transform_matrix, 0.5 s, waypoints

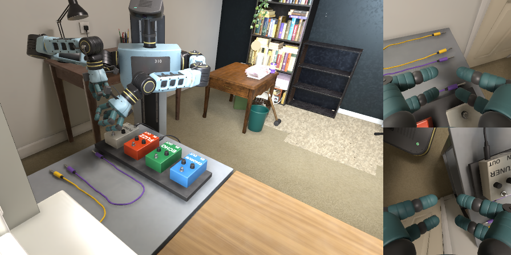R 369 -225 881, 10 7 -99, 90 41 12, 24, tips 19 -20 109, 19 20 109, -19 19 109, -19 -20 109. L 589 -214 878, 32 -73 -60, -92 -40 -1, 23, tips 19 20 109, 19 -20 109, -19 -20 109, -19 20 109. Base. Camera 1370 -80 1324, -84 21 -50, 21 98 6
right matrix: -0.415 0.904 0.100 0.369 0.910 0.410 0.066 -0.225 0.018 0.118 -0.993 0.881; gripper: 0.024; thumb: 0.019 -0.020 0.109; index: 0.019 0.020 0.109; middle: -0.019 0.019 0.109; ring: -0.019 -0.020 0.109
left matrix: 0.231 -0.918 0.323 0.589 -0.552 -0.397 -0.733 -0.214 0.801 -0.008 -0.598 0.878; gripper: 0.023; thumb: 0.019 0.020 0.109; index: 0.019 -0.020 0.109; middle: -0.019 -0.020 0.109; ring: -0.019 0.020 0.109
base: 0.000 0.000 0.000

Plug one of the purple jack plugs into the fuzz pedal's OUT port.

right matrix: -0.407 0.908 0.103 0.369 0.914 0.402 0.060 -0.225 0.013 0.119 -0.993 0.881; thumb: 0.019 -0.021 0.110
left matrix: 0.236 -0.918 0.319 0.589 -0.553 -0.397 -0.732 -0.214 0.799 -0.004 -0.602 0.878; thumb: 0.019 0.020 0.108; middle: -0.019 -0.019 0.109; ring: -0.019 0.021 0.110
base: 0.044 -0.062 -0.079
